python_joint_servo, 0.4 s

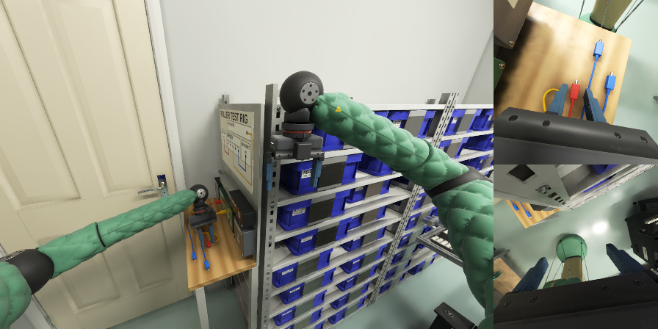R joints 94 49 -57 130 -63 115 -93, 510 -189 1268, 0 0 -100, 0 -100 0, 110. L joints 71 32 -76 93 103 -100 -100, 730 62 900, -47 -15 -87, -31 95 0, 32. Torso joints 657. Camera 156 -16 1457, 93 -15 -34, -16 -99 0
right.servo_j([1.648, 0.858, -0.997, 2.265, -1.103, 2.007, -1.616])
right.gripper.move(0.110)
left.servo_j([1.241, 0.561, -1.326, 1.621, 1.798, -1.751, -1.745])
left.gripper.move(0.032)
torso.move(0.657)

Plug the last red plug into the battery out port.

left.servo_j([1.242, 0.559, -1.325, 1.621, 1.799, -1.752, -1.743])
left.gripper.move(0.000)
